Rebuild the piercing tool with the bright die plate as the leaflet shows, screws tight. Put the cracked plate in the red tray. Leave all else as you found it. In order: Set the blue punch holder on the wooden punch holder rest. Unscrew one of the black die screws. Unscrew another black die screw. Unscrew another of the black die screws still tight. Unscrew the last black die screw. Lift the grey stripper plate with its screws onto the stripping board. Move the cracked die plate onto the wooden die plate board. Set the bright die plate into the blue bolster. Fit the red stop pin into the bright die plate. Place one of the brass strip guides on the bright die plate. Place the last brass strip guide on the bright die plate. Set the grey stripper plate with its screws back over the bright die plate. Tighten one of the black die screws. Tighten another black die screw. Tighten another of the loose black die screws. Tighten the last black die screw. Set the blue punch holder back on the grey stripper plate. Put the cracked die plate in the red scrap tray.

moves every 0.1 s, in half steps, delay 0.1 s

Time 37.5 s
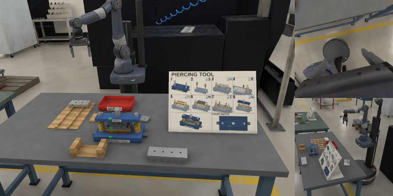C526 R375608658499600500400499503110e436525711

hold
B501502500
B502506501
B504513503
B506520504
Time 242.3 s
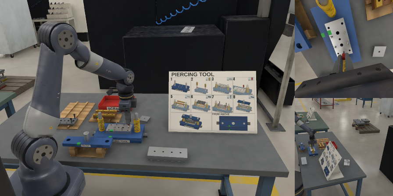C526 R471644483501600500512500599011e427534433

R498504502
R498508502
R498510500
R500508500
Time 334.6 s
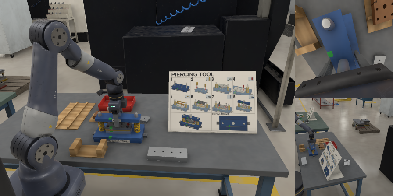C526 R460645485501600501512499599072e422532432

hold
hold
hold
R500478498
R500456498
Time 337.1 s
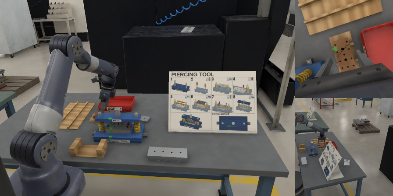C526 R434649528475597503511500599078e423548460

R503522496500500498500
R503542496
R501546496
R500536498
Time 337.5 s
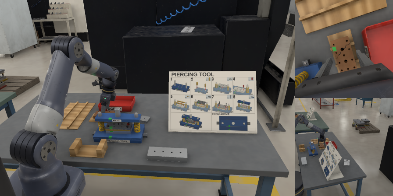C526 R435656528476597503511500599078e424551463

R500518498
R500506498
hold
R500498498500500500460
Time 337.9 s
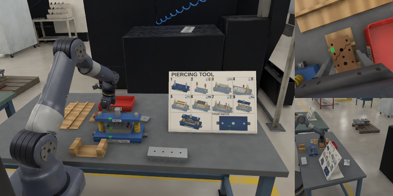C526 R435659528476597503511500599078e424552464

R500498498500500500460
R500498498500500500460
R500498498500500500460
R500498498500500500490
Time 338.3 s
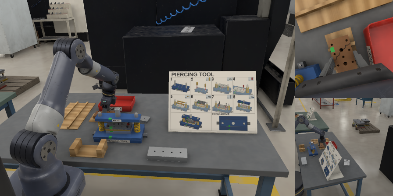C526 R435659528476597503511500599060e424552464

R500498498500500500490
R500498498500500500490
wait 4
R500480498
R504460503500502500500
R509440524502510500500
R518432545502520500500
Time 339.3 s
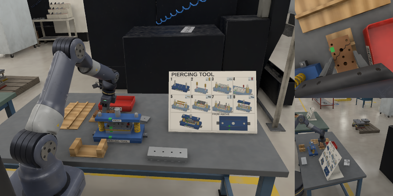C526 R435654529476597503513500599060e424550462

R526448569500530500500
R530474581500536500500
R531488590502540500500
R532486588502540500500
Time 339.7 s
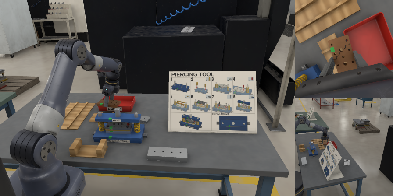C526 R441646545478597508535500593060e426558469

R530488581502538500500
R526496571502534500500
R517510547502522500500
R509520524502510500500
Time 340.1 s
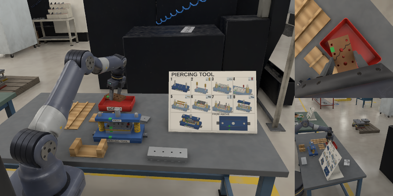C526 R447646560480597514557500582060e429568476

R503514507
hold
R501492496500500500500
hold
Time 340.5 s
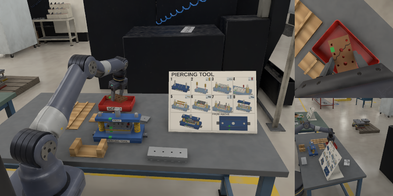C526 R448649563481597515561500579060e430572478

R500494498
R500498498
R498512498
R496530499502502500500
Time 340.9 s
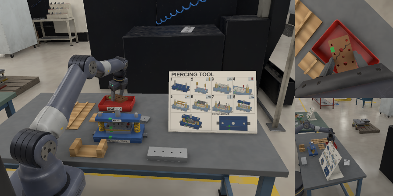C526 R448651563481597515561500579060e430572478

R496540499
R498538498
R501528496
R500520498500500500510
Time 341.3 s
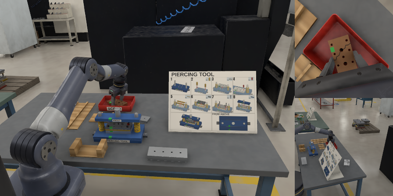C526 R447660563481597515562499579060e430576480

R500506498
hold
hold
hold
